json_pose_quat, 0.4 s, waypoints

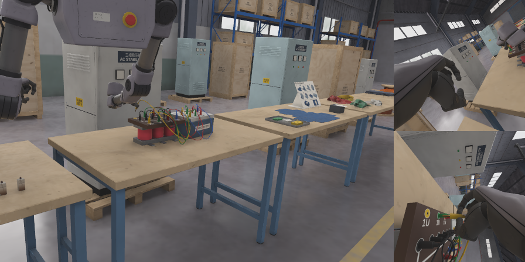R 592 -390 204, -7 -76 -64, 91 -31 26, 0, tips 14 35 108, 22 55 109, 5 45 62, -12 44 55, -28 40 51. L 510 173 284, 43 -43 -80, -62 51 -60, 10, tips 15 -29 108, 22 -64 109, 5 -44 74, -11 -40 66, -27 -37 60. Base. Camera -1069 351 552, 79 -55 -26, -56 -83 7
{"right": {"position": [0.592, -0.390, 0.204], "rotation": [0.334, 0.766, 0.485, -0.257], "gripper": 0.000, "thumb": [0.014, 0.035, 0.108], "index": [0.022, 0.055, 0.109], "middle": [0.005, 0.045, 0.062], "ring": [-0.012, 0.044, 0.055], "little": [-0.028, 0.040, 0.051]}, "left": {"position": [0.510, 0.173, 0.284], "rotation": [0.110, -0.395, 0.862, -0.299], "gripper": 0.010, "thumb": [0.015, -0.029, 0.108], "index": [0.022, -0.064, 0.109], "middle": [0.005, -0.044, 0.074], "ring": [-0.011, -0.040, 0.066], "little": [-0.027, -0.037, 0.060]}, "base": [0.000, 0.000, 0.000]}

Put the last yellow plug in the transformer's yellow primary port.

{"right": {"position": [0.601, -0.393, 0.179], "rotation": [0.335, 0.766, 0.486, -0.254], "thumb": [0.018, 0.049, 0.101], "index": [0.021, 0.042, 0.101]}, "left": {"position": [0.510, 0.173, 0.283], "rotation": [0.109, -0.395, 0.862, -0.299], "index": [0.022, -0.063, 0.110], "ring": [-0.011, -0.040, 0.067], "little": [-0.028, -0.037, 0.060]}}
